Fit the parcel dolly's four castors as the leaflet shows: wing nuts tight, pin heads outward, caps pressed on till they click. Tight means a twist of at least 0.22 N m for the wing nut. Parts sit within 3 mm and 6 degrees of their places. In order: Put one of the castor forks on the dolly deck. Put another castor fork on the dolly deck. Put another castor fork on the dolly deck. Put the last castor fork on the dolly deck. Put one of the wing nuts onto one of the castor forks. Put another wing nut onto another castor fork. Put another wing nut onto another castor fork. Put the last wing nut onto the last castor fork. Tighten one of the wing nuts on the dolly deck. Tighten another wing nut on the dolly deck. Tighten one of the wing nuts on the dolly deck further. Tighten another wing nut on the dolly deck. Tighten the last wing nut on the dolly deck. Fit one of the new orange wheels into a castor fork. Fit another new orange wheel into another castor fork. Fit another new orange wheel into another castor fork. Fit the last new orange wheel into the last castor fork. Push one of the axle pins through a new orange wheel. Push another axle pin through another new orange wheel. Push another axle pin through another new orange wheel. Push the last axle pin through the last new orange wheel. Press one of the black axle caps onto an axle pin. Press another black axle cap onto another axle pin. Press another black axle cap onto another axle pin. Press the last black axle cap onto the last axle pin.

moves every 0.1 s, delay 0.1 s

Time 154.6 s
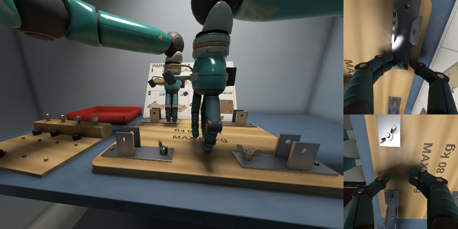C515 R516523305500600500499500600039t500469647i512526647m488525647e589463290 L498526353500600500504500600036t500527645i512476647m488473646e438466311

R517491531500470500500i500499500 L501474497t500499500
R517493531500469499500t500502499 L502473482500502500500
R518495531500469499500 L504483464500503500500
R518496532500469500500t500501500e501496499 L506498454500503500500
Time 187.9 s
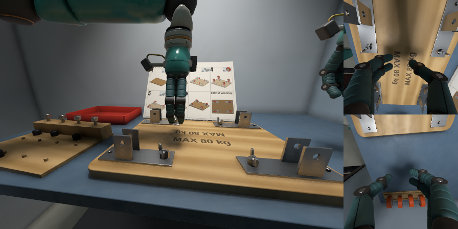C515 R594502308510599498514500599035t500473646i512525647m488526647e629451249 L501516320500600500510500599033t500526646i512475647m488475647e428459309

R551505516500500497500
R551506517500500497500
R552506516500500497500
R551507516500500497500e499502503
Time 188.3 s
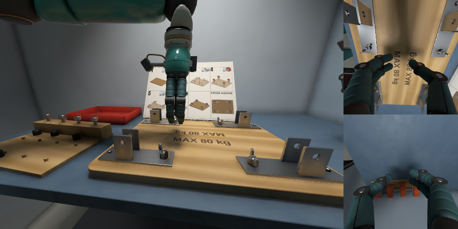C515 R616504315514599498514500599035t500473646i512525647m488526647e631452246 L501516320500600500510500599033t500526646i512475647m488475647e428459309

R551508516500499497500e498503507
R550508517500499497500e496505510
R550509516500500497500
R542508514500500497500
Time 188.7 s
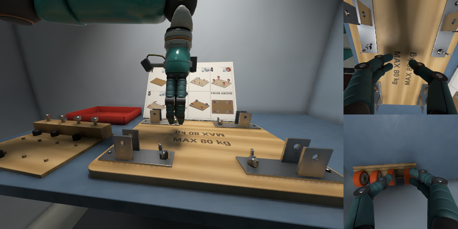C515 R639508322517598497514501599035t500473646i512525647m488526647e630454249 L501516320500600500510500599033t500526646i512475647m488475647e428459309

R532506510
R517503506
R505501502
R500500501
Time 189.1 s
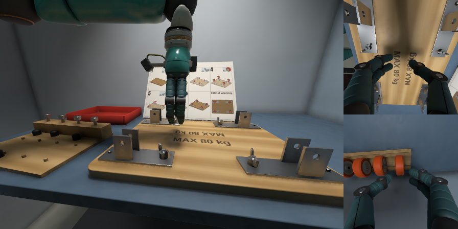C515 R651510326519598497514501599035t500473646i512525647m488526647e627457254 L501516320500600500510500599033t500526646i512475647m488475647e428459309

hold
hold
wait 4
R501513499500499499500
R502525497501498499500
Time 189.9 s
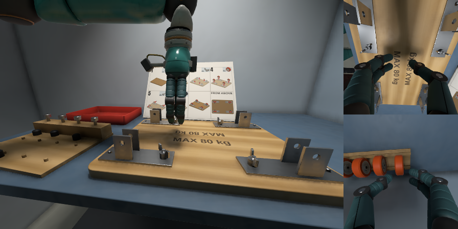C515 R651510326519598497514500599035t500473646i512525647m488526647e627457254 L501516320500600500510500599033t500526646i512475647m488475647e428459309

R501526497
R501518499
R500509500
L500500500
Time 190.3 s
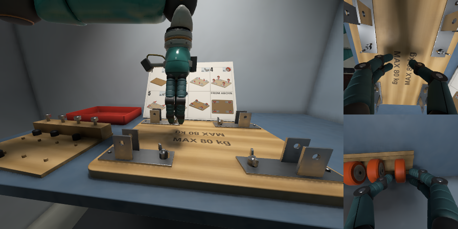C515 R651519325520598498512499599035t500473646i512525647m488526647e629460252 L501516320500600500510500599033t500526646i512475647m488475647e428459309

hold
R500500500
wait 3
R500500499
hold
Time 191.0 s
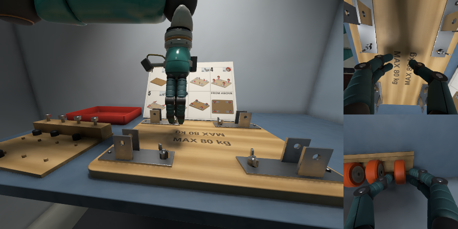C515 R651520325520598498512499599035t500473646i512525647m488526647e629460252 L501516320500600500510500599033t500526646i512475647m488475647e428459309

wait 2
Rt500505500i500495500m500495500
hold
Rt500505500i500495500m500495500
Rt500505500i500495500m500495500
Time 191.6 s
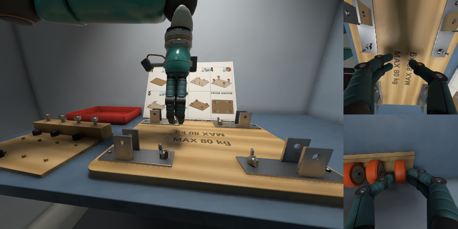C515 R651520325520598498512499599028t500477646i512522647m488523647e629460252 L501516320500600500510500599033t500526646i512475647m488475647e428459309

Rt500505500i500495500m500495500
Rt500505500i500495500m500495500
Rt500502500i500499500m500499500
Rt500506498i500497499m500497499
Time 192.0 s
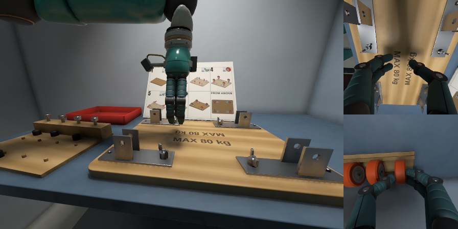C515 R651520325520598498512499599021t500480646i512519647m488519647e629460252 L501516320500600500510500599033t500526646i512475647m488475647e428459309

Rt500510496i500494497m500493497
Rt500512495i500491497m500491497
hold
Rt500512496i500491497m500491497
Rt500511496
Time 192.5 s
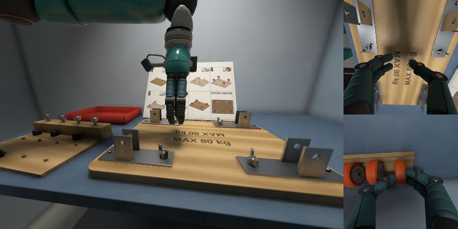C515 R651520325520598498512499599019t500482645i512518646m488518647e629460252 L501516320500600500510500599033t500526646i512475647m488475647e428459309

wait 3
R492490502
R482481504500500501500
R468481506
R456486508500500501500e495491508
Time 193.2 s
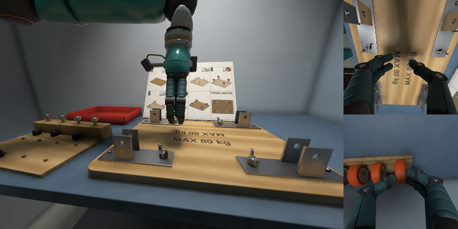C515 R646515326519598498512499599019t500482645i512518646m488518647e629459253 L501516320500600500510500599033t500526646i512475647m488475647e428459309

R451488509500500502500
R451488509
R451490509499500502500
R452489510500500502500
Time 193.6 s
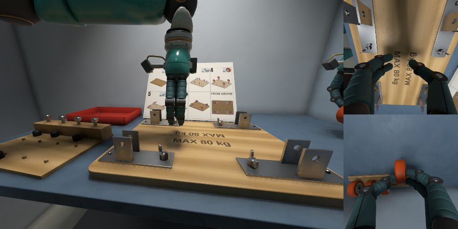C515 R625510330518598498512500599019t500482645i512518646m488518647e626457256 L501517320500600500510500599033t500526646i512475647m488475647e428460309

R451489510500500502500
R451489509500500502500
R451490509500500502500e484495520
R451490509500500502500
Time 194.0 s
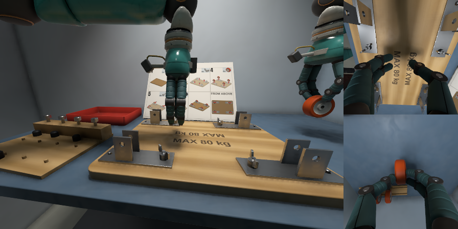C515 R603506334515599498512500599019t500482645i512518646m488518647e621457264 L501517320500600500510500599033t500526646i512475647m488475647e428460309

R452490510500500502500
R451490510500500503500
R451492509
R451493509500500502500
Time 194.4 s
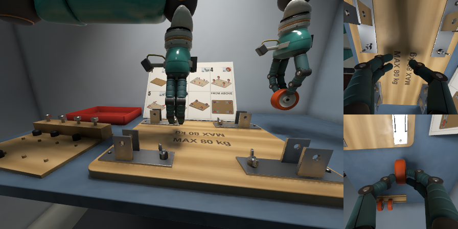C515 R581501338512599498512500599019t500482645i512518646m488518647e612455274 L501516320500600500510500599033t500526646i512475647m488475647e428459309

R451494509
R454497509501500502500e473496519
R467503507
R481508503
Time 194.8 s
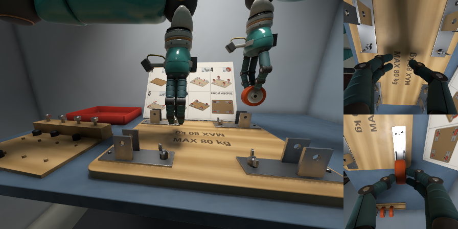C515 R561499342510600499512500599019t500482645i512518646m488518647e600454283 L501516320500600500510500599033t500526646i512475647m488475647e428459309

R492506501
hold
R500500500
R500500500
hold
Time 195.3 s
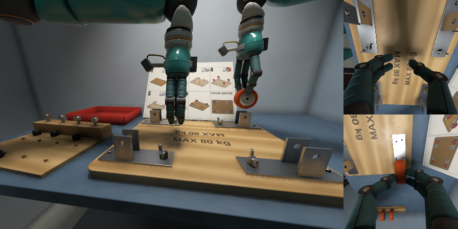C515 R557502342509600499512500599019t500482645i512518646m488518647e597455285 L501516320500600500510500599033t500526646i512475647m488475647e428459309

hold
R500504499501501500500
R500507498
R501506499
hold
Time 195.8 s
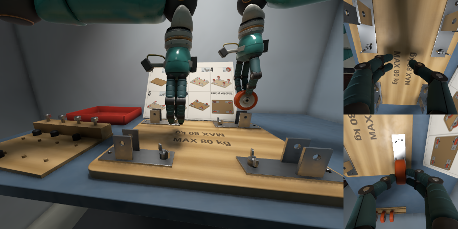C515 R557503342509600500513499599019t500482645i512518646m488518647e598456284 L501516320500600500510500599033t500526646i512475647m488475647e428459309

hold
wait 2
R499502499
R499504499501499500500
R500505500
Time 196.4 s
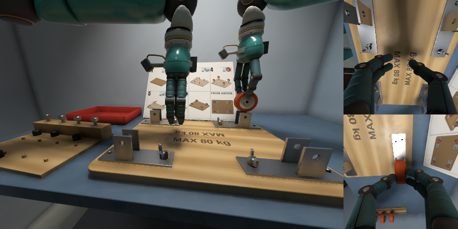C515 R557504342509600500513499599019t500482645i512518646m488518647e598457284 L501516320500600500510500599033t500526646i512475647m488475647e428459309

R500506500
R500509500
R501511499
R501510499t500509497i500489497m500489497
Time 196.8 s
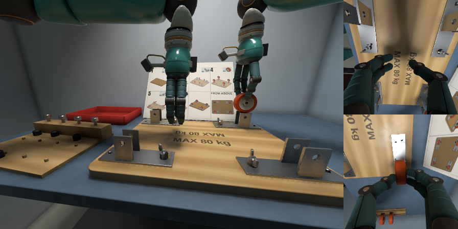C515 R557505342509600502512497599018t500483645i512519646m488519647e599457284 L501516320500600500510500599033t500526646i512475647m488475647e428459309

hold
hold
hold
R500503498
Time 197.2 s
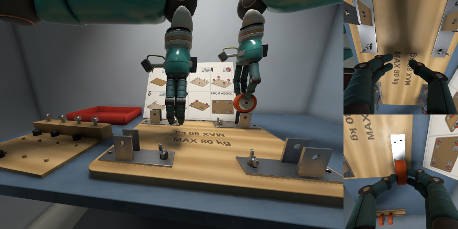C515 R557506342509600502512497599018t500484644i512520647m488520647e599458284 L501516320500600500510500599033t500526646i512475647m488475647e428460309

R500499498
R501499498
hold
hold
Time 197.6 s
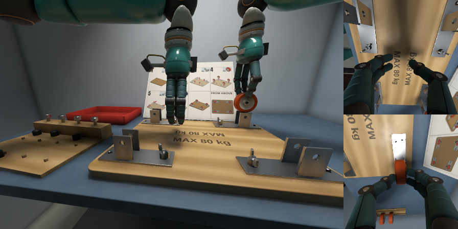C515 R558505342509600501512498599019t500482645i512518647m488518647e599457284 L501516320500600500510500599033t500526646i512475647m488475647e428459309

R500501500
hold
hold
R500500500501500500500
R500500501502500500500
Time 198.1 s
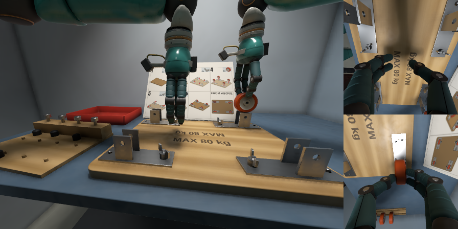C515 R557505342509600501512498599019t500482645i512518647m488518647e599457284 L501516320500600500510500599033t500526646i512475647m488475647e428459309

hold
hold
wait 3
R500503500501501499500
R500506499502501499500
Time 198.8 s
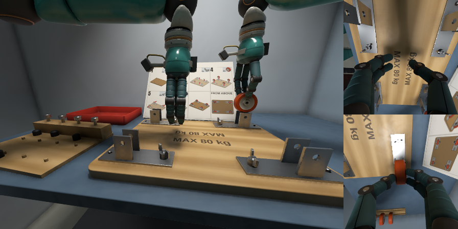C515 R557505342509600503513496599019t500482645i512518647m488518647e599457284 L501516320500600500510500599033t500526646i512475647m488475647e428459309

R501509499502500500500
R501511500
R501511500
hold
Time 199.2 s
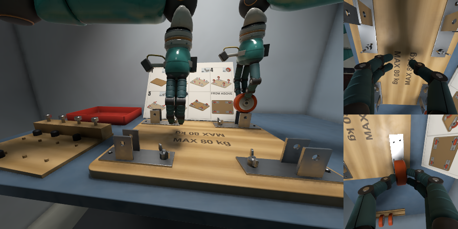C515 R557506342510599506513493599018t500483644i512519647m488519647e600458283 L501516320500600500510500599033t500526646i512475647m488475647e428460309

Rt500507498i500488496m500487495
hold
R501508498
R501503498
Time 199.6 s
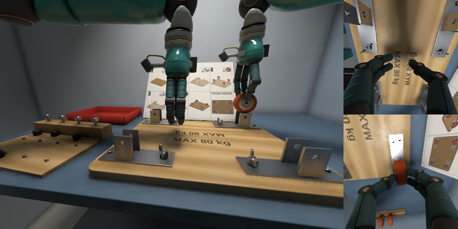C515 R558506343510599506513493599018t500483644i512519647m488519646e600458283 L501516320500600500510500599033t500526646i512475647m488475647e428460309

R500499498
R500499499m500489497
hold
R501500500t500511497i500491497m500491497
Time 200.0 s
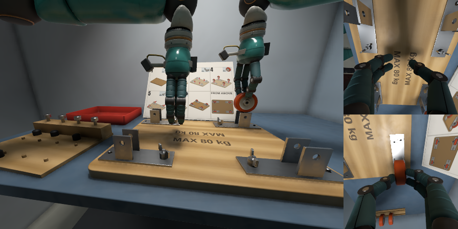C515 R557505342510599505513494599019t500481645i512517646m488517646e600457283 L501516320500600500510500599033t500526646i512475647m488475647e428459309

hold
hold
hold
R500500501501500499500
hold
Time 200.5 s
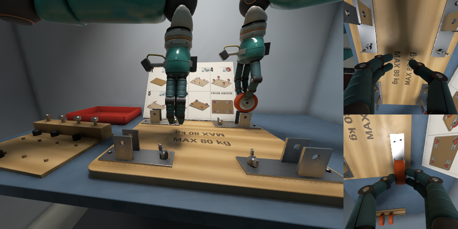C515 R558505342510599505513494599019t500481646i512517646m488517646e600457283 L501516320500600500510500599033t500526646i512475647m488475647e428459309

R500500500501500500500
hold
hold
hold
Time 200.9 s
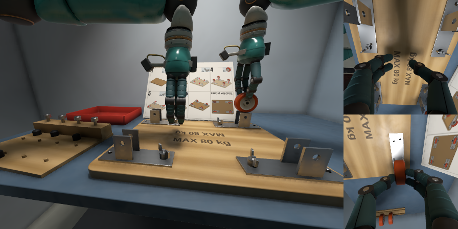C515 R558505342510599506513493599019t500481646i512517646m488517646e601457283 L501516320500600500510500599033t500526646i512475647m488475647e428459309

hold
R499502501500499500500
R498505501
R499508500500499500500
R500508500
hold
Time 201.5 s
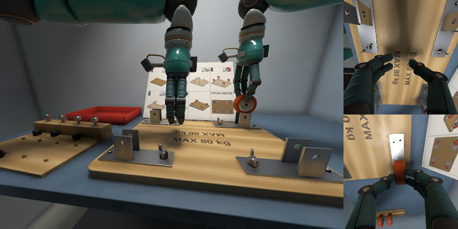C515 R557507342510599506512493599019t500481646i512517646m488517646e600458283 L501516320500600500510500599033t500526646i512475647m488475647e428459309

R500501500
hold
hold
R500511500
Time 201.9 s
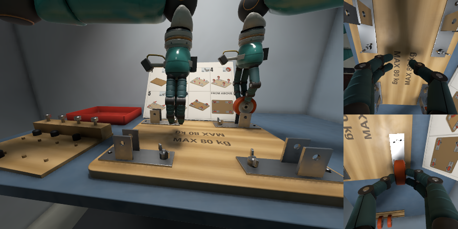C515 R557508342510599506512493599019t500481646i512517646m488517646e601459283 L501516320500600500510500599033t500526646i512475647m488475647e428459309

R501522500
R501523500e501507500
R500516500500501500500
R500508500
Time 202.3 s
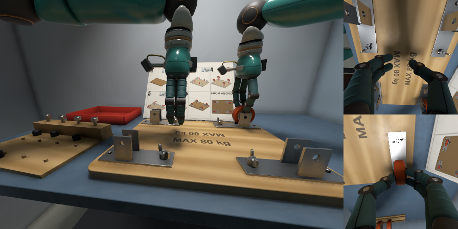C515 R558516342510599506512493599019t500481646i512517646m488517646e601462283 L501516320500600500510500599033t500526646i512475647m488475647e428460309

hold
hold
R500502500
R500501500
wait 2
R501501500499500500500t500506498i500496499m500496499
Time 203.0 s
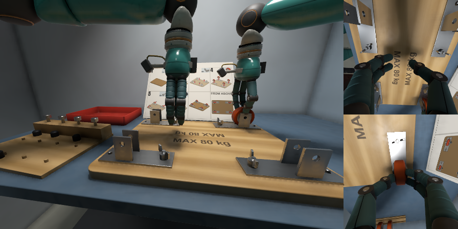C515 R557517342510599506512493599019t500481646i512517646m488517646e601463283 L501517320500600500510500599033t500526646i512475647m488475647e428460309

Rt500501500i500499500m500499500
Rt500498500i500502500m500501500
Rt500497500i500503500m500503500
Rt500497500i500503500m500503500
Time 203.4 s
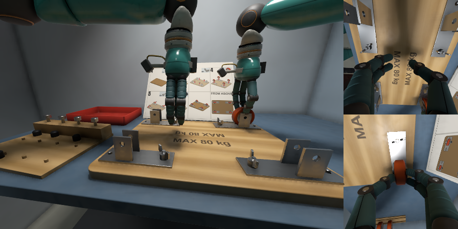C515 R558517342510599505513493599022t500479646i512519647m488519647e601462283 L501517320500600500510500599033t500526646i512475647m488475647e428460309

hold
Rt500498500
Rt500498500
Rt500499500
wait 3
Rt500501500
hold
hold
Ri500501500
hold
hold
R500488500t500496499i500504500m500505500 L488492508
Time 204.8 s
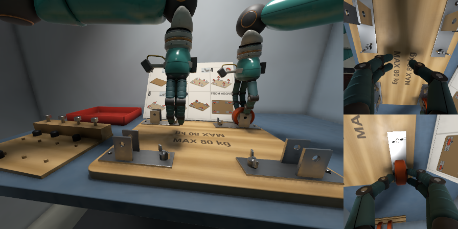C515 R558517342510599505512494599027t500477646i512522647m488521647e601463283 L501517320500600500510500599033t500526646i512475647m488475647e428460309

R500477500 L476483516
R499471500m500504500 L469478519
R499473499 L468479519
R500483500 L471480519
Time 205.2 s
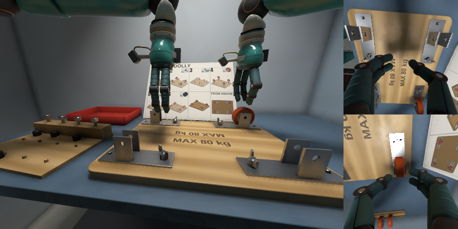C515 R558508342510599505512493599035t500473645i512525647m488526647e601459283 L490509326500600500510500599033t500526646i512475647m488475647e421457307

L476483516
R500500500 L487491509
L496497503
hold
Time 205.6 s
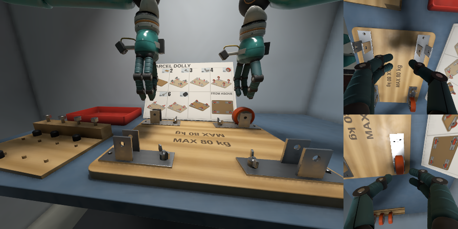C515 R558505342510599505512494599035t500473645i512526647m488526647e600457283 L482504332500600500511500599033t500526646i512475647m488475647e414454305

hold
hold
B500503500
B500509500
B500516500
